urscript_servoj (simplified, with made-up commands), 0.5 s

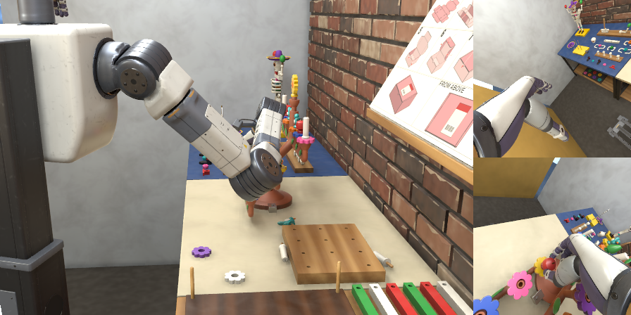R joints 20 38 -7 93 63 -80 -40, 544 -318 125, 1 -2 -100, 65 76 -1, 13, tips 15 27 124, 15 65 124, 7 45 63, -11 43 56, -22 42 51. L joints 120 54 -78 92 86 -97 37, 544 301 589, 1 0 -100, -100 0 -1, 96, tips 15 12 123, 21 -106 124, 4 -106 125, -13 -107 122, -28 -104 102. Torso joints 760. Base. Camera -920 -696 601, 93 26 -28, 27 -96 -1
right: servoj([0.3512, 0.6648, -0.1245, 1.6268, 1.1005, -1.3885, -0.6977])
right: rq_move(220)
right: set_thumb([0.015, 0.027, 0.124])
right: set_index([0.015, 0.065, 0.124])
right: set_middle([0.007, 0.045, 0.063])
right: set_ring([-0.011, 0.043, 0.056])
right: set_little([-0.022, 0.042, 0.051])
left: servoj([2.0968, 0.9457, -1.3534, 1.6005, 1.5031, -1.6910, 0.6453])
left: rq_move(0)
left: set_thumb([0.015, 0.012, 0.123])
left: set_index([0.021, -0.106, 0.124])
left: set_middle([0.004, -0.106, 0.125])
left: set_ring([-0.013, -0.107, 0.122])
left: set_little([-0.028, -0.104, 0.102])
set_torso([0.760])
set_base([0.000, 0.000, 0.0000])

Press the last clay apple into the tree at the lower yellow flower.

right: servoj([0.3544, 0.6640, -0.1296, 1.6199, 1.1028, -1.3929, -0.6969])
right: rq_move(255)
right: set_thumb([0.019, 0.066, 0.107])
right: set_index([0.022, 0.031, 0.108])
right: set_middle([0.007, 0.044, 0.063])
right: set_little([-0.022, 0.042, 0.050])
left: servoj([2.0967, 0.9386, -1.3547, 1.5913, 1.5018, -1.6911, 0.6428])
set_torso([0.759])
set_base([0.000, 0.000, 0.0005])
